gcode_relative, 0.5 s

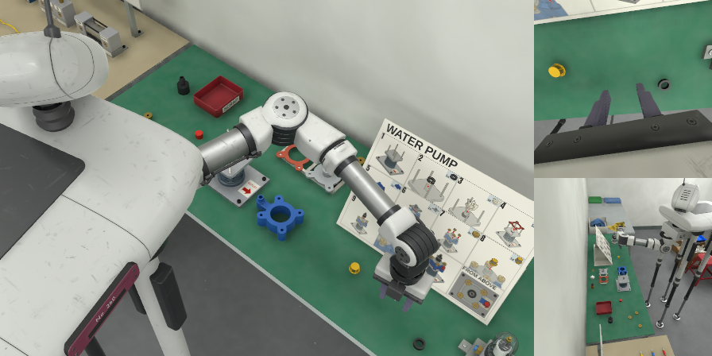R 451 -498 70, 0 1 -100, -11 -99 -1, 44. Base. Camera -206 -543 1250, 55 30 -78, 47 -88 -1

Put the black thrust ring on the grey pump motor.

G91 G1 X-35.3 Y-71.4 Z-8.8 A0.3 B-0.4 C0.0 S44.2
